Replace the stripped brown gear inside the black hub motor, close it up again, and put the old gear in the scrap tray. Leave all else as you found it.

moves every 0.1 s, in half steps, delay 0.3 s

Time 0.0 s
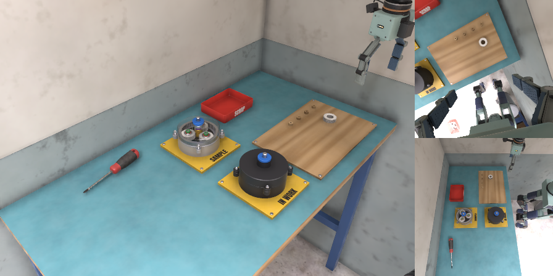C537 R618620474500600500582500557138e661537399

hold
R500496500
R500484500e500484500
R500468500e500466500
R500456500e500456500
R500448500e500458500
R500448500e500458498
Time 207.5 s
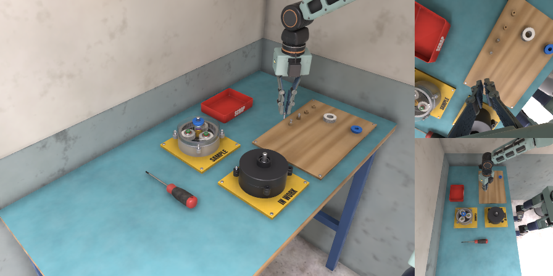C537 R562650485500600499600500502008e610537427

R561526585502500500500
R559528581
R553532574
R545534562
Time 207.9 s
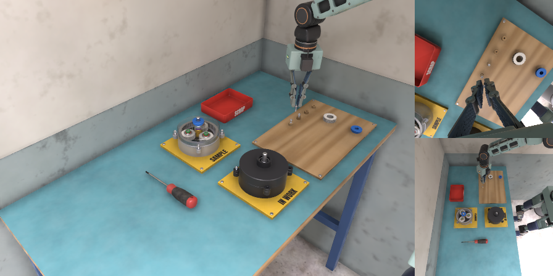C537 R575656504500600499600500502008e615548437

R528530540
R514522522
R504510508
hold
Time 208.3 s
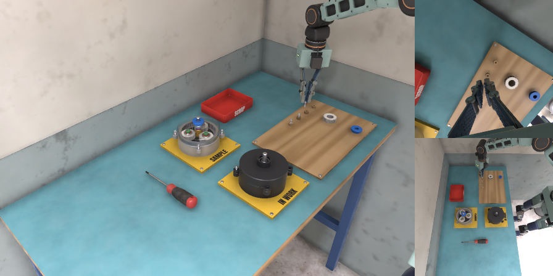C537 R586663519500600499600500502008e618559445

R500500500
hold
hold
hold
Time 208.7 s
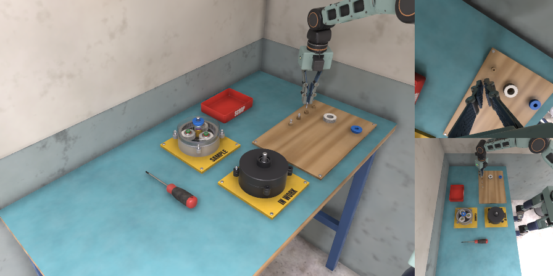C537 R587665520500600500600500502008e618560445

hold
R500500498
R500500496
R500502494
R502504492
R502508494
R502510496
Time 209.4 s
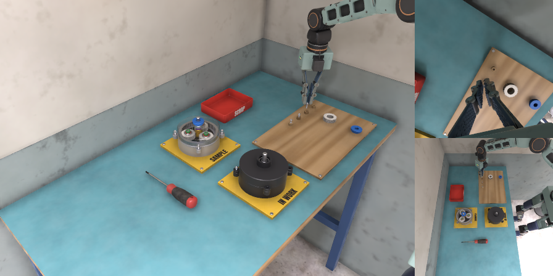C537 R587665520500600500600500502008e618560445

R500512498
R500514500
R500510500
R500506500
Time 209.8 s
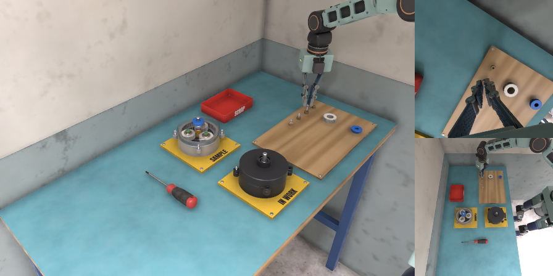C537 R587667519500600500600500502008e618560445

R500502500
hold
hold
hold
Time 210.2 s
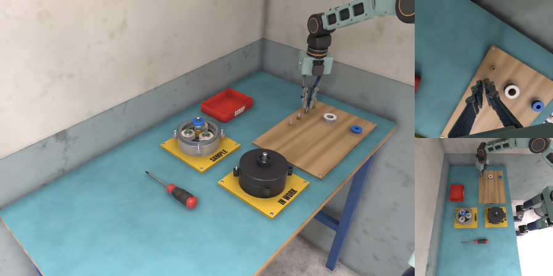C537 R587669519500600500600500502008e618560445

R500502500
R500504500
R500506500
R500506500
R500504500
R500504500
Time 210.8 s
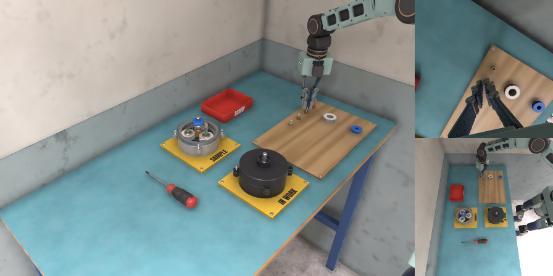C537 R587669519500600500600500502008e618561445

hold
hold
R500504500500500500514
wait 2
R500504500
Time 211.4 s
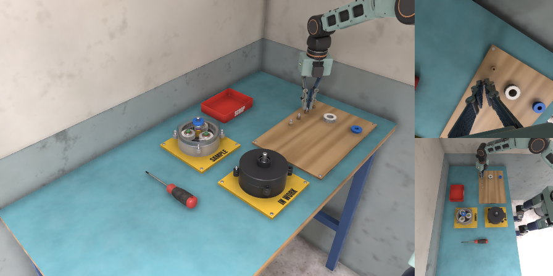C537 R587670519500600500600500502008e618561445

hold
hold
hold
hold
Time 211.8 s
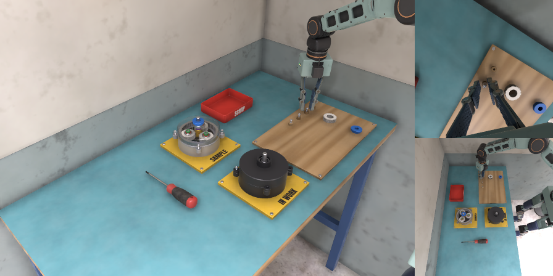C537 R587670519500600500600500502022e618561445

R500492500
R498482498500498500500
R496468494500496500500
R490458486500494500500
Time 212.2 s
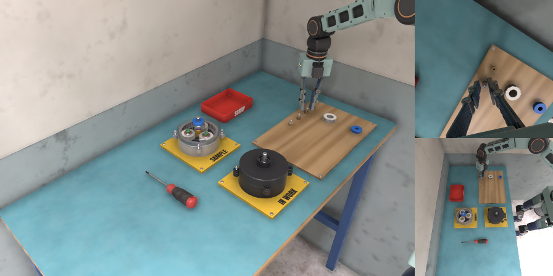C537 R588670519500600500600500502022e618561445

R474454468500484500500
R458456448500474500500
R445460432500466500500e494448466
R441462423498462498500e494450464
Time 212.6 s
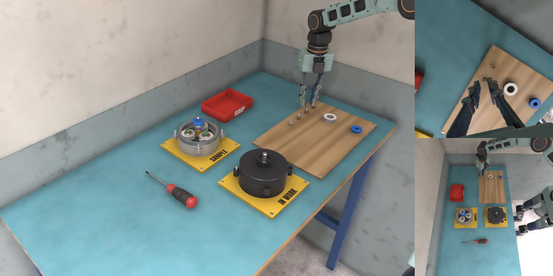C537 R586663516500600500600500506022e618554442

R439468421498460498500
R435470419498460500500
R435474419498460500500
R437476419500458500500
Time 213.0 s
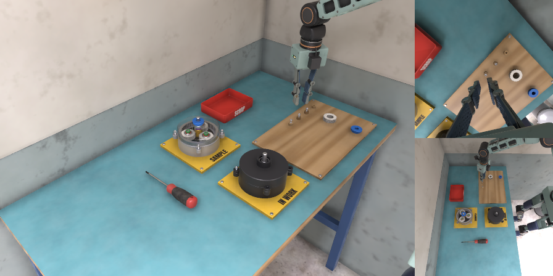C537 R574654501500600500595500531022e616543434

R433480417500458500500
R433480417498458500500
R435484419498458500500
R433488415498456500500
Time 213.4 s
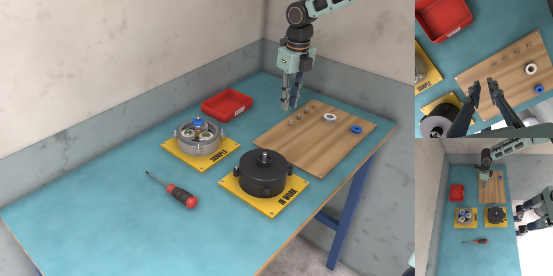C537 R560649484500600501581500559022e612535426

R433492413498458500500e480492482
R433494415500458500500e478496484
R433496417500458500500
R433498417500458500500
